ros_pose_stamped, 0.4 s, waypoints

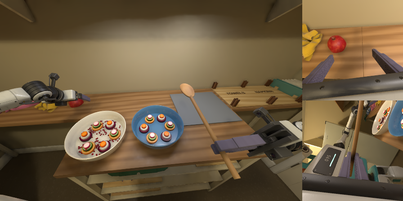R 328 -117 1079, -39 92 0, 14 5 -99, 11. L 513 596 951, 62 33 -71, 47 -88 0, 122. Base. Head 15 38. Camera 154 22 1338, 76 20 -61, 26 -97 0
right_pose: {position: {x: 0.3285, y: -0.1169, z: 1.0791}, orientation: {x: -0.682, y: -0.192, z: 0.086, w: 0.700}}
right_gripper: {position: 0.0113}
left_pose: {position: {x: 0.5134, y: 0.5962, z: 0.9512}, orientation: {x: -0.898, y: -0.224, z: -0.368, w: 0.091}}
left_gripper: {position: 0.1221}
base: {forward: 0.0000, left: 0.0000, turn_left: 0.000}
head: {pan: 0.259, tilt: 0.660}

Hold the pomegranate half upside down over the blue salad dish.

right_pose: {position: {x: 0.3296, y: -0.1168, z: 1.0789}, orientation: {x: -0.679, y: -0.195, z: 0.083, w: 0.703}}
right_gripper: {position: 0.0001}
left_pose: {position: {x: 0.5207, y: 0.6945, z: 0.9054}, orientation: {x: -0.847, y: -0.226, z: -0.464, w: 0.124}}
head: {pan: 0.257, tilt: 0.660}
